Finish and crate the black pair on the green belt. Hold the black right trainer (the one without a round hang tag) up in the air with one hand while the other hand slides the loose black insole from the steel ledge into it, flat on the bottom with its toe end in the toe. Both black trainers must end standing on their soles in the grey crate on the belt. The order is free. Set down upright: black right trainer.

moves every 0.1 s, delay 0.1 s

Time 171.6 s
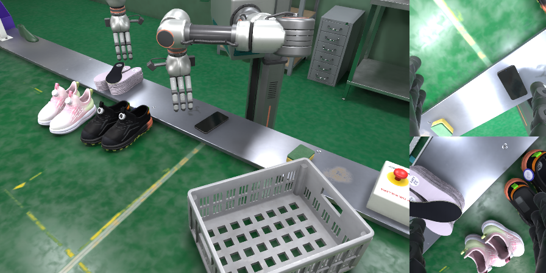C540 R415643570500600500521500402126t500425645i523574647m500574647r477574647e427602651 L479642479500600500479500598126t500576645i523426647m500426647r477426647e559582454

hold
B500500494
B499501479
B498503464
B497503458
B497502464
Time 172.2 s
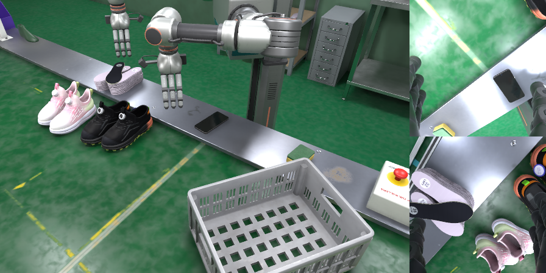C540 R412644582500600500512500401126t500425645i523574647m500574647r477574647e432601661 L468642485500600500488500599126t500576645i523426647m500426647r477426647e545582453

B499501480
hold
hold
hold
hold
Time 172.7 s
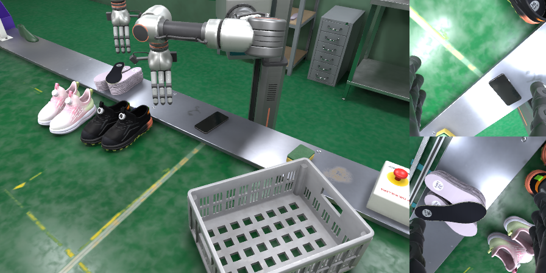C540 R412644587500600500508500400126t500425645i523574647m500574647r477574647e434602665 L465642488500600500492500600126t500576645i523426647m500426647r477426647e540582453

hold
R499501504498500500500t500504500i500496500m500496500r500496500 L498501501500499500500t500496500i500504500m500504500r500504500
R497503507495500500500t500509500i500491500m500491500r500491500 L495503502500498500500t500490500i500510500m500510500r500510500
R494507515492501500500t500511500i500489500m500489500r500489500 L491505505500496500500t500488500i500512500m500512500r500512500
R491510522488501499500t500510499i500489499m500489499r500489499 L488507508500493500500t500490500i500511500m500511500r500511500
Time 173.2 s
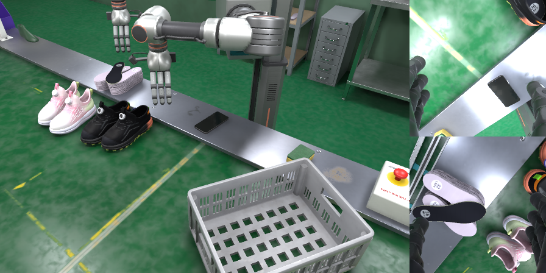C540 R411645590500600493508493401115t500432646i523565647m500565647r477565647e434604672 L462643489500600500488500599114t500567645i523435647m500435647r477435647e538580454

R489512528484501499500t500508499i500489499m500489499r500489499 L484509510500491500500t500492500i500511500m500511500r500511500
R488513531482501499500t500507500i500489500m500489500r500489500 L480511511500490500500t500493500i500504500m500504500r500504500
R488514531482501499500t500506500i500488500m500488500r500488500 L478513512500488500500t500494500i500504500m500504500r500504500
R488514531482501499500t500507500i500488500m500488500r500488500 L477514513500487501500t500501500i500501500m500501500r500501500
R488514531482501499500t500508500i500495500m500495500r500495500 L476514513500488501500t500493501i500507500m500507500r500507500
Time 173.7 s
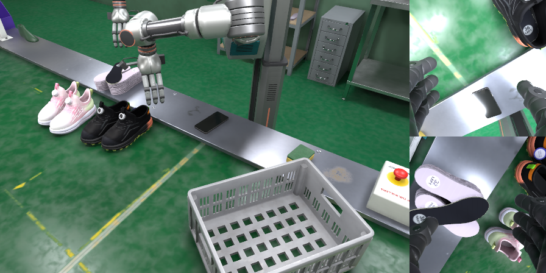C540 R404652606501592461506461408088t500443645i523548647m500548647r477548647e438620700 L451650495500600500468500595096t500558646i523444647m500444647r477444647e523570460

R488515531482501499500t500509499i500495500m500495500r500495500 L476514512500488501500t500500499i500502500m500502500r500502500
R487515531482501500500t500509499 L477514513500487501500t500495500i500502500m500502500r500502500
R487515531481501500500t500500499i500498500m500498500r500498500 L477513512500488500500t500486499i500506500m500506500r500506500
R488515530481501499500t500509500i500493500m500493500r500493500 L477513512500488500500t500500499i500499500m500499500r500499500
R488515530482501499500t500503500i500499500m500499500r500499500 L476514513500487501500t500502499
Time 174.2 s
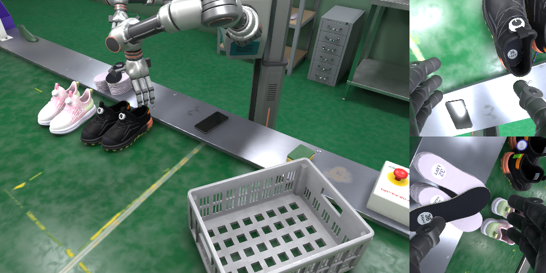C540 R397659622501573432503432427075t500450645i523543647m500543647r477543647e451637720 L438657502501600500446501584082t500550646i523450647m500450647r477450647e505565468

R488516530482501499500t500506500i500498500m500498500r500498500 L476515513500487501500
R488517529481501499500t500502500i500502500m500502500r500502500 L476514513500487501500
R488517529481501500500i500502500m500502500r500502500 L476514512500488501500
R489517529482501500500 L478513512500489501500
R490516526484501499500 L481511510500490500500e480508509
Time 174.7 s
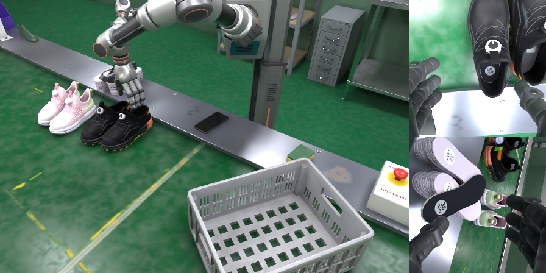C540 R391668638501546411501411454070t500455645i523542647m500542647r477542647e464652727 L425665509500600500428501569091t500555645i523447647m500447647r477447647e489565477

R491514521487501499500 L485509507500492500500e486512503
R493510514490501500500 L490506505500495501500e492509501
R497506508494500500500 L495503503500497501500e496503501
R499502504 L498501501
hold
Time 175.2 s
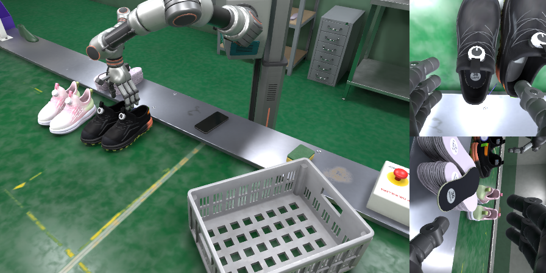C540 R387672646501531405500405469070t500455645i523543647m500543647r477543647e467658725 L420668512500600499422501562091t500555645i523447647m500447647r477447647e484569479

R500500500500500500500 L500500500
hold
Rt500503500i500497500m500497500r500497500 L501501500
Rt500509500i500492500m500492500r500492500 L502504500500499500500
Rt500512500i500488500m500488500r500488500 L502509500
Rt500512500i500488500m500488500r500488500 L503519500501499500500
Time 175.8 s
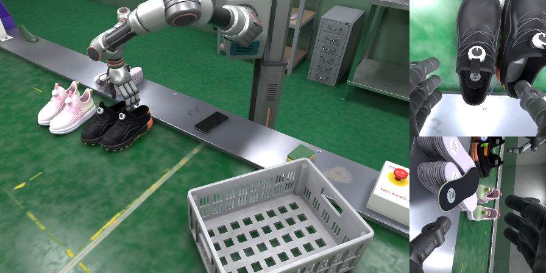C540 R388672646501531405500405469058t500461645i523536647m500536647r477536647e467658725 L421670512500600500421500561091t500555645i523447647m500447647r477447647e483569478

Rt500512500i500488500m500488500r500488500 L504527499501498500500
Rt500512500i500489500m500489500r500489500 L504531499
Rt500507498i500497499m500497499r500497499 L502532499
Rt500501500i500499500m500499500r500499500 L501531500
Rt500501500i500499500m500499500r500499500 L500528500
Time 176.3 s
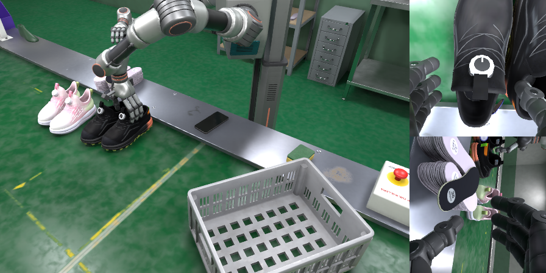C540 R387672646501531405500405469033t500474644i523525646m500525646r477525646e467658726 L422687512501600500420500560091t500555645i523447647m500447647r477447647e478577479

Rt500510498i500494499m500494499r500494499 L500523500
Rt500501500i500499500m500499500r500499500 L500517500t500496500i500502500m500502500r500502500
Rt500503500i500498500m500498500r500498500 L500512500t500494500i500504500m500504500r500504500
Rt500510497i500494499m500494499r500494499 L499507500
Rt500501500i500499500m500499500r500499500 L500504500i500504500m500504500r500504500
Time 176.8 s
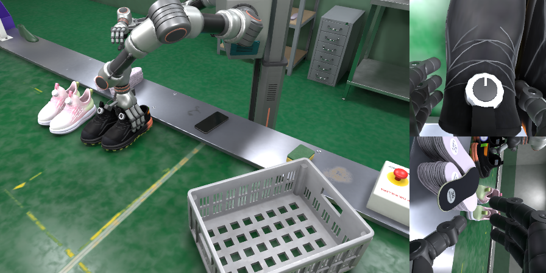C540 R387672646501531405500405469025t500479644i523521646m500521646r477521646e467658726 L422696511500600500420500560083t500551645i523450647m500450647r477450647e475582480

Rt500498501 Li500504500m500504500r500504500
Rt500494502i500503501m500503501r500503501 Lt500504500i500504500m500504500r500504500
Li500504500m500504500r500504500
Li500505500m500505500r500505500
hold
Li500500499m500505500r500505500
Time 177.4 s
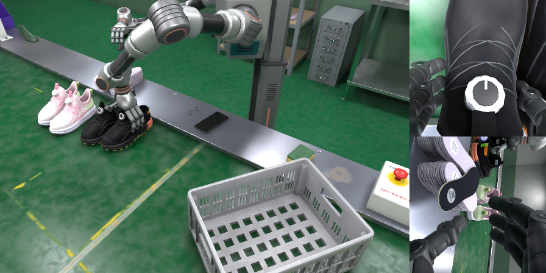C540 R387672646501531405500405469028t500477645i523522647m500522647r477522647e467658725 L422696511500600500420500560079t500553645i523455647m500456647r477457647e475582480

Li500499500m500500499r500505500
Lm500499500r500505500
Lt500493500i500502500m500502500r500501500
Lt500483500i500508500m500507500r500505500
Lt500473498i500513499m500512499r500511499
Lt500468495i500516498m500516498r500516497
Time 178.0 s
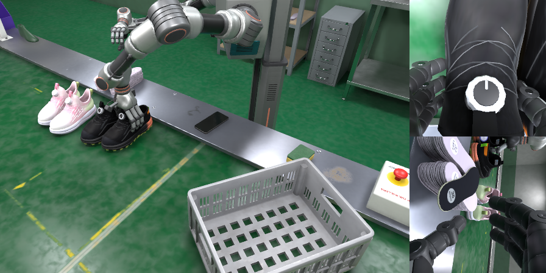C540 R387672646501531405500405469028t500477645i523522647m500522647r477522647e467658726 L422696512500600500420500560073t500548645i523456647m500457647r477459647e475582480

L500500500t500470495m500516498
L500499500t500469495i500518498m500518498r500518497
L501496500
L502492499
L504486496
L508479493
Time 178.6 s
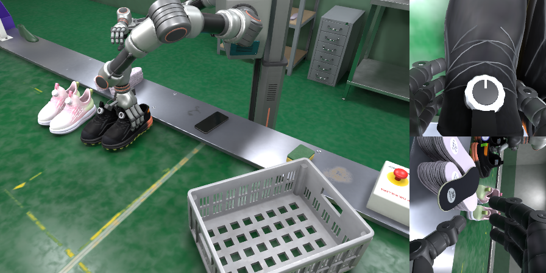C540 R387672646501531405500405469028t500477645i523522647m500522647r477522647e467658725 L423693511500600500420500560073t500548645i523456646m500458647r477459647e477580479

L514472488500501500500
L520468483500502500500
L525466478500503500500
L528465474500504500500
L530465473500504499500e550494475
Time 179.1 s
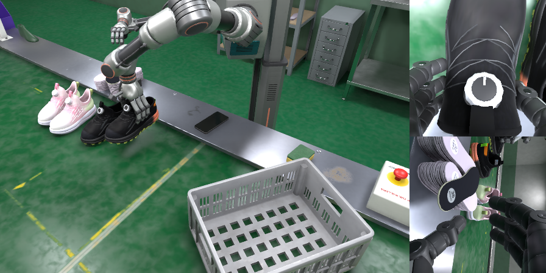C540 R387672646501531405500405469028t500477645i523522647m500522647r477522647e467658726 L434676501499600501423499563072t500548645i523457647m500458647r477460646e496571468

L530465473499504499500
L530465472499504499500
L530465473500504499500
L530465473500504499500
L531466472499503499500
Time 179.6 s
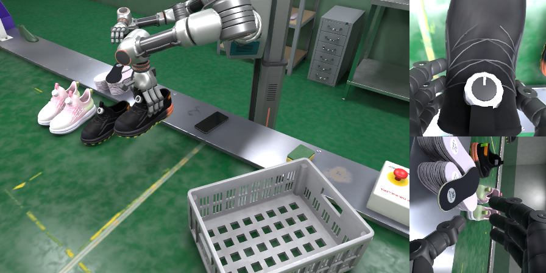C540 R387672646501531405500405469028t500477645i523522647m500522647r477522647e467658726 L451656486499600501428499569072t500548645i523457647m500458647r477460646e526574457

L532470471499503499500
L533475471500504499500e545515494
L535483468500505499500e544498503
L538490466499505499500e545488509
L540495465499505499500e543485513
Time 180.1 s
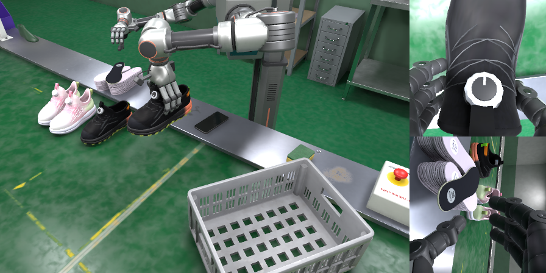C540 R387672646500531405500405469028t500477645i523522647m500522647r477522647e467658726 L470645469499600501434499575072t500548645i523457647m500458647r477460646e552578456

L540498464499505499500
L540499463499504499500
L540500464500504499500
L540500464500505500500
L540499464499505500500
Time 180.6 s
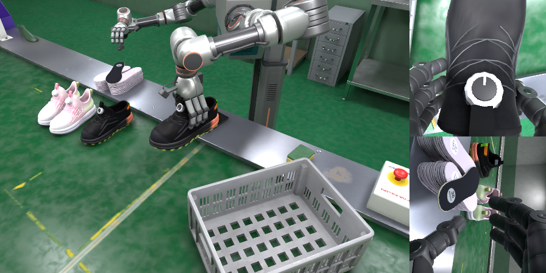C540 R387672646501531405500405469028t500477645i523522647m500522647r477522647e467658726 L492645449499600501441499581072t500548645i523457647m500458647r477460646e573573464

L540499465499505499500
L539499465499505499500
L539499465499504500500
L539500465500504500500
L539500465500505499500
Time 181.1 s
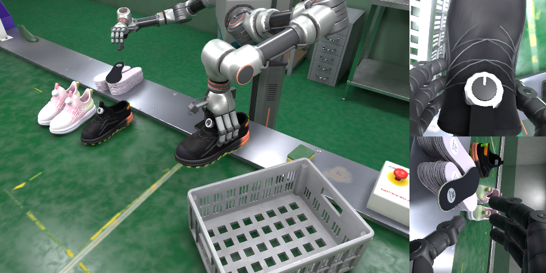C540 R387672646501531405500405469028t500477645i523522647m500522647r477522647e467658726 L514645430499600501449499586072t500548645i523457647m500458647r477460646e585574471

L539499465499505499500
L539499465499505500500
L539500465499505500500
L539500465499505500500
L538499465499504499500
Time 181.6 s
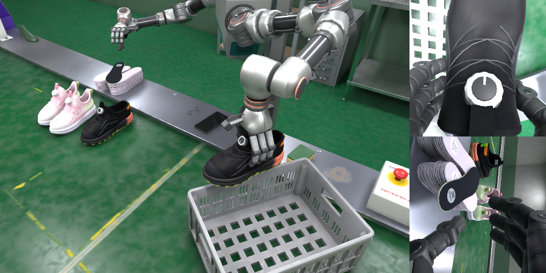C540 R387672646501531405500405469028t500477645i523522647m500522647r477522647e467658726 L536646410499600501458499591072t500548645i523457647m500458647r477460646e591578472

L535499468499504499500
R500501500 L529499473499504500500
L520499482
L512499489499501499500
L505499495
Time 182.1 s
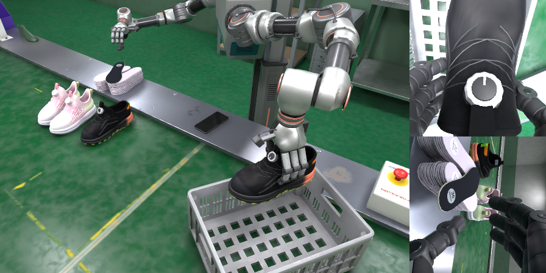C540 R388672646501531405500405469028t500477645i523522647m500522647r477522647e467659726 L550646397499600500463499593072t500548645i523457647m500458647r477460646e590582470

hold
hold
L500506500
L500516500r500516498
L499529500500501500500
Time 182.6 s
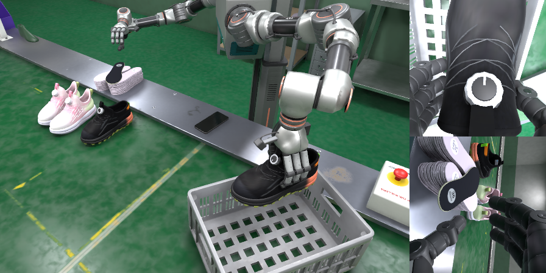C540 R388672646501531405500405469028t500477645i523522647m500522647r477522647e467659726 L551649397500600500463500593072t500548645i523457647m500458647r477460646e590583470

L499541500
L500547499
L501549499
L500548500
L500546500e498524493
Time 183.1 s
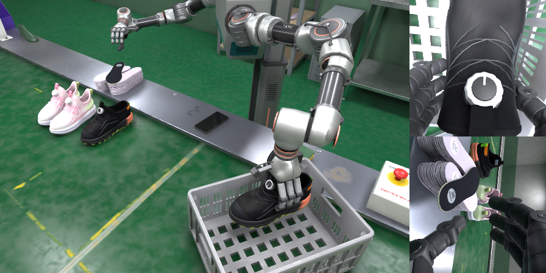C540 R388672646501531405500405469028t500477645i523522647m500522647r477522647e467659726 L550675396500600500464500593072t500548645i523457647m500458647r477460646e589593466

L500539500e498520495
R500500500 L500530500
L500520501
L500513501
L500508500
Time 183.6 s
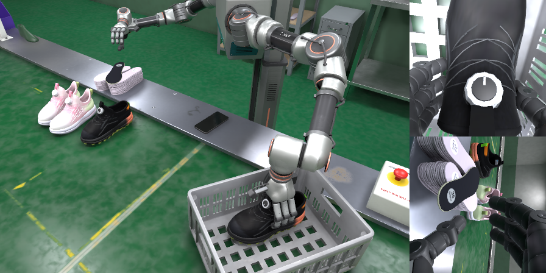C540 R387672646501531405500405469028t500477645i523522647m500522647r477522647e467659726 L550691396500600500464500593072t500548645i523457647m500458647r477460646e588601464

L500505500
hold
hold
hold
L500503500t500484499i500509500m500509500r500508500
L500504500t500499500i500500501m500500501r500500501
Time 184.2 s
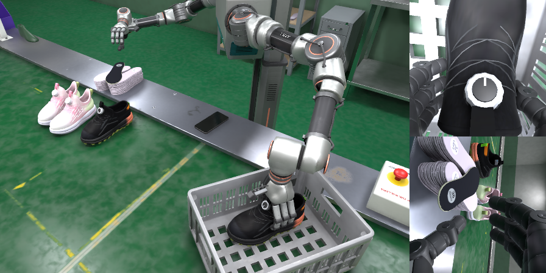C540 R387672646501531405500405469028t500477645i523522647m500522647r477522647e467659726 L550692396500600499464501593072t500548645i523457646m500458647r477460646e588601464

Lt500501500i500499500m500499500r500499500
Lt500501500i500499500m500499500r500499500
Lt500502500i500498499m500498499r500498499
L500501500t500502500i500497500m500497500r500497500
L501495500t500505500i500494500m500493500r500490500
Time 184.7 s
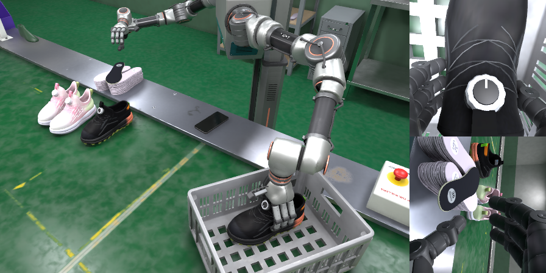C540 R388672646501531405500405469028t500477645i523522647m500522647r477522647e467659725 L550693396500600500464500593078t500551645i523454646m500455647r477457646e587602463

L501487499t500505500r500492500
L500474499t500503500
L500464499t500499500
L499456500
L495452503e504482506
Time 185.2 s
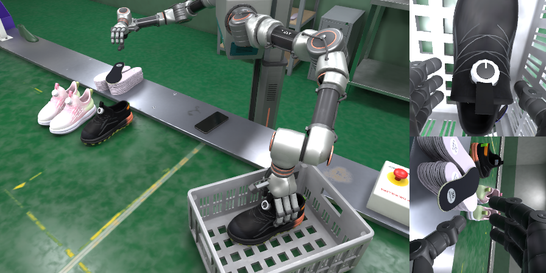C540 R387672646501531405500405469028t500477645i523522647m500522647r477522647e467659726 L551680396500600500464501593087t500554645i523449647m500449647r477449646e589594466

L489457508
L481465514501498499500t500501500i500498500m500498500r500498500
L471477522502497499500t500505500i500494500m500494500r500494500
L463488528502497499500
L459495531502497498500
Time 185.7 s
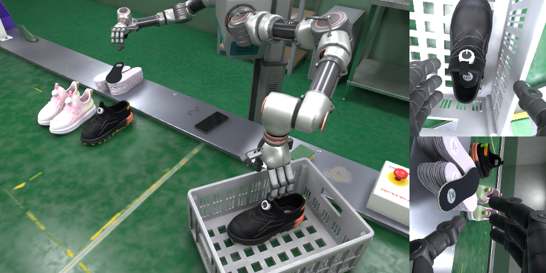C540 R388672646501531405500405469028t500477645i523522647m500522647r477522647e467658725 L540661404501600500461500592092t500555645i523446647m500446647r477446646e588585468

L458499532502496498500
L457501533502496499500
L457500533502497499500e485501491
L457500533502497499500
L457500533502496499500
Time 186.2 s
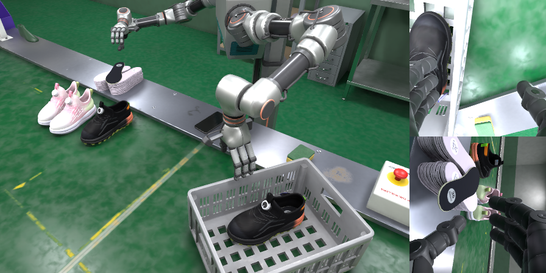C540 R388672646501531405500405469028t500477645i523522647m500522647r477522647e467658725 L516660422505600503455499589097t500558645i523444647m500444647r477443646e580583464

L457500533502496498500
L457500533502497498500
L458501533501497499500
L458501533501496499500
L457500533502496499500
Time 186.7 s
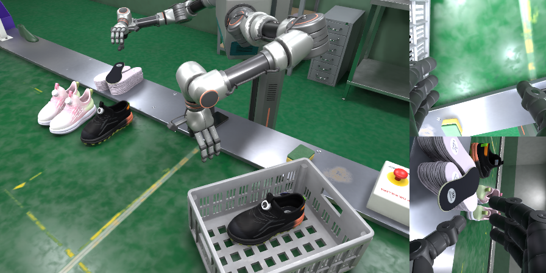C540 R387672646501531405500405469028t500477645i523522647m500522647r477522647e467658725 L493660440508600506449499586097t500558645i523444647m500443647r477443646e565586456

L457500533502497499500
L457501533502497498500
L457501533502496498500
L457500533501496499500
L457500532501497499500
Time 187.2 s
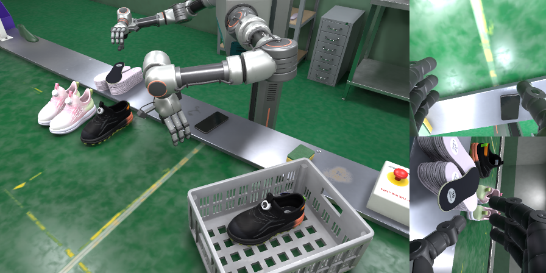C540 R387672646501531405500405469028t500477645i523522647m500522647r477522647e467658725 L469660459510599509442498582097t500558645i523443647m500443647r477443646e543605449

L457500533501497498500
L457501534501496498500e445542507
L457501534501496499500e445530512
L458500533501497499500e448518514
L458500533501497498500e451505515
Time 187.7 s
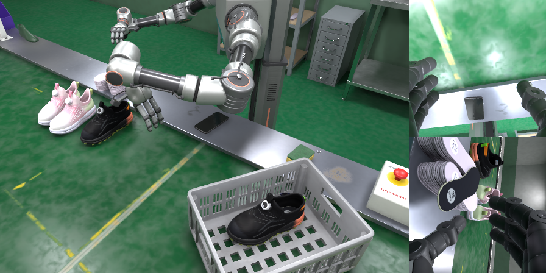C540 R387672646501531405500405469028t500477645i523522647m500522647r477522647e467658725 L445660477513598513437498577097t500558645i523443647m500443647r477443646e513625453

L457500533501497498500e452497517
L457500533501496499500e456492518
L458501533501496499500e457488520
L458501533501497499500e460487522
L458503533501497500500e461491525
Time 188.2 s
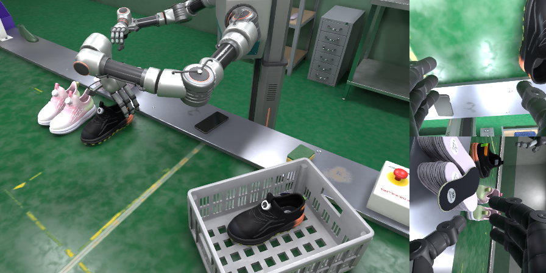C540 R388672646501531405500405469028t500477645i523522647m500522647r477522647e467658725 L421661496516597516432500573097t500558645i523443647m500443647r477443646e487621464

L459508532501496500500
L461513530501496500500
L466517526501497500500
L471518522501497500500
L480515516501498500500
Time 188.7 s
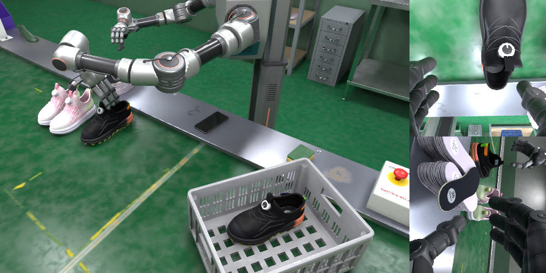C540 R387672646501531405500405469028t500477645i523522647m500522647r477522647e467659726 L400666512517597518427500569097t500558645i523443647m500443647r477443646e468622481

L488510509
L495505503
hold
hold
hold
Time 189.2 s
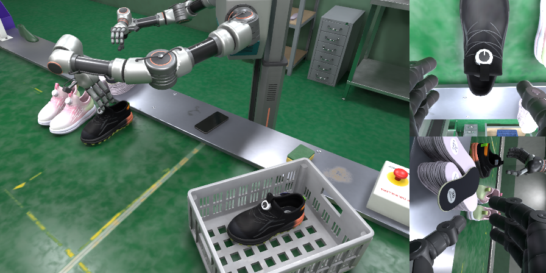C540 R388672646501531405500405469028t500477645i523522647m500522647r477522647e467659726 L395670515517597519426499568097t500558645i523443647m500443647r477443646e466622484

R500505500499500500500 L499504501500499500500
R501512499497501500500 L499509502
R502521498496501500500 L499517503500499500500
R503528498494501500500 L498523504500498500500
R504531497493501500500 L498527504
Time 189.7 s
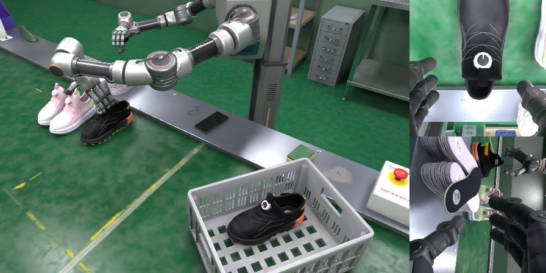C540 R388679645500526404500404474028t500477645i523522647m500522647r477522647e469664723 L395675517517597519425500566097t500558645i523443647m500443647r477443646e465626485

R503531496493501500500 L499530502500499499500
R502526492493500500500 L500531501
R502518486494500500500 L500530500
R501510482495500500500 L500527499500500501500
R500504480495500500500 L500524500
